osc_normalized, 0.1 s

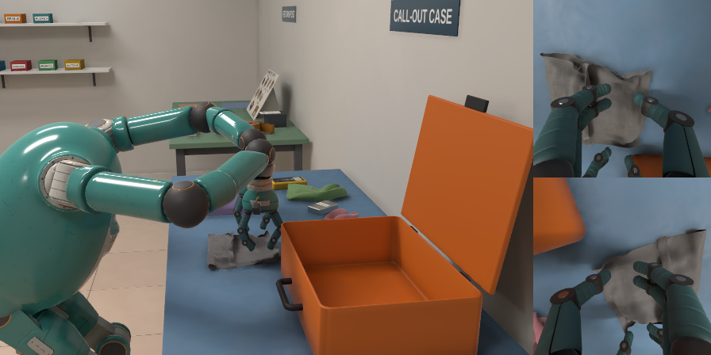R 526 -211 853, 0 -1 -100, -98 22 0, 30, tips 0 -24 145, 12 23 146, -12 23 146. L 526 -68 852, 0 -1 -100, 100 2 0, 30, tips 0 25 145, 12 -23 146, -12 -23 146. Base. Camera 346 -1591 1419, 13 95 -27, 99 -14 -1

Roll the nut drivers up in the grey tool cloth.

[-0.003, -0.003, 0.006, 0.000, 0.000, 0.000, 0.52, 0.000, 0.000, 0.000, 0.000, 0.000, 0.000, 0.000, 0.000, 0.000, 0.005, 0.000, 0.003, 0.000, 0.000, 0.000, 0.52, 0.000, 0.000, 0.000, 0.000, 0.000, 0.000, 0.000, 0.000, 0.000, 0.000, 0.000, 0.000]
